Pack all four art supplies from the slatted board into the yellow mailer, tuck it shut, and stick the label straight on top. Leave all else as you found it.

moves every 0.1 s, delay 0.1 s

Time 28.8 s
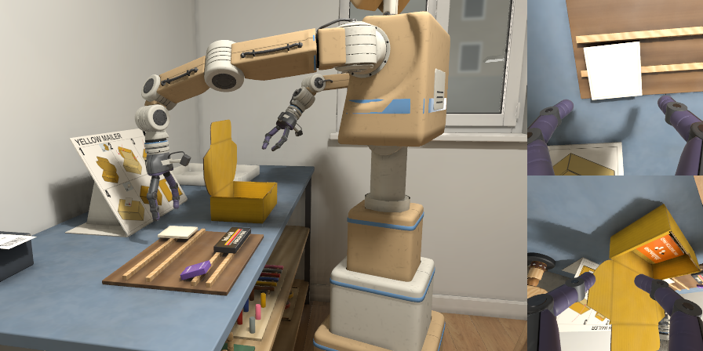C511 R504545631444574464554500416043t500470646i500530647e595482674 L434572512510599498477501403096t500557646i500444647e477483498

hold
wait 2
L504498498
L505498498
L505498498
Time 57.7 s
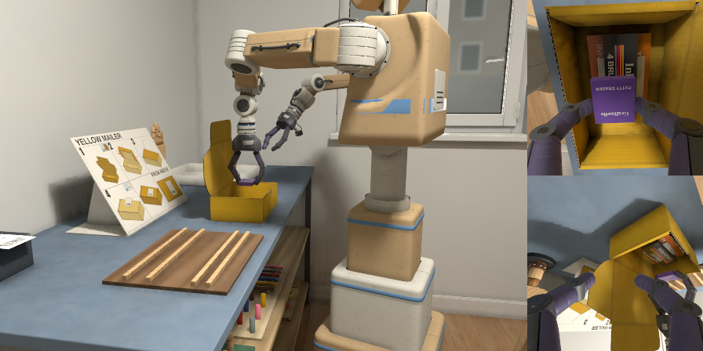C511 R504545631444574464554500416043t500470646i500530647e595482674 L485565573500600500402500521040t500528646i500472646e487472524

hold
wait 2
L499499497
L498500496
hold
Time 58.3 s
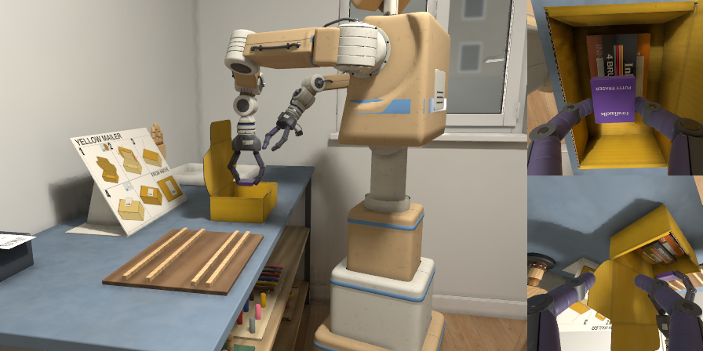C511 R504545631444574464554500416043t500470646i500530647e595482674 L485565573500600500402500521040t500528646i500471647e487472524

hold
hold
L500507500
L499517502
L498524503500501501500
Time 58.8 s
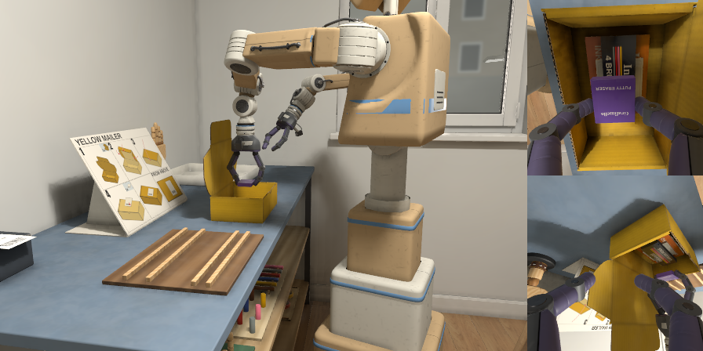C511 R504545631444574464554500416043t500470646i500530647e595482674 L484566573500600500402500521040t500528646i500471647e487473524

L497525503t500489497i500516495
L497521502t500487496i500519494
L498514500t500485496i500522493
L499509499t500483495i500525492
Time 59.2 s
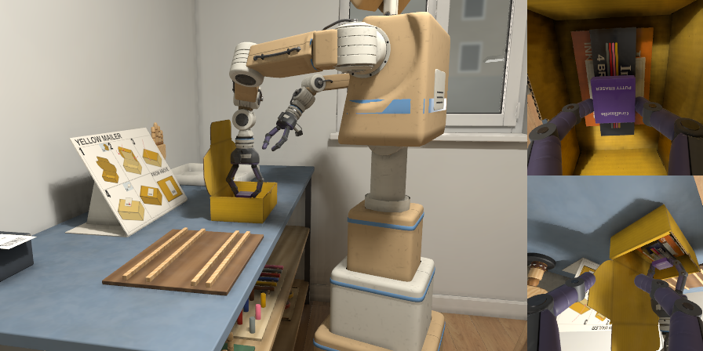C511 R504545631444574464554500416043t500470646i500530647e595482674 L483577575500600500402500521039t500528646i500472646e490481528

L500506498t500489497i500516496
L500503498t500491498i500514497
hold
hold
